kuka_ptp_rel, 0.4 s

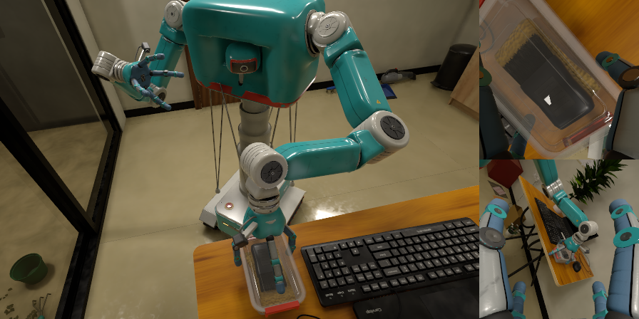R joints 28 20 -4 121 103 -78 46, 365 -72 248, -11 99 -7, 99 11 8, 126, tips 0 -73 123, 72 0 123, 0 72 123, -72 0 123. L joints 49 49 -36 91 -134 95 -9, 562 356 40, 27 19 -95, 71 -71 6, 96, tips 0 57 123, 96 0 109, 0 -52 123, -96 0 109. Torso joints 345. Camera 804 476 565, -60 -43 -67, -54 84 -4

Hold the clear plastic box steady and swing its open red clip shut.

R: PTP_REL {A1 -0.03, A2 0.01, A3 0.03, A4 -0.02, A5 0.04, A6 -0.03, A7 -0.05}
L: PTP_REL {A1 -0.01, A2 0.07, A3 0.06, A4 0.14, A5 0.06, A6 0.10, A7 0.03}
L: GRIP(32.7)
L: SET_thumb({thumb_x 0.0, thumb_y -35.2, thumb_z -2.6})
L: SET_index({index_x -5.2, index_y 0.0, index_z 4.2})
L: SET_middle({middle_x 0.0, middle_y 33.6, middle_z -9.1})
L: SET_ring({ring_x 5.2, ring_y 0.0, ring_z 4.2})
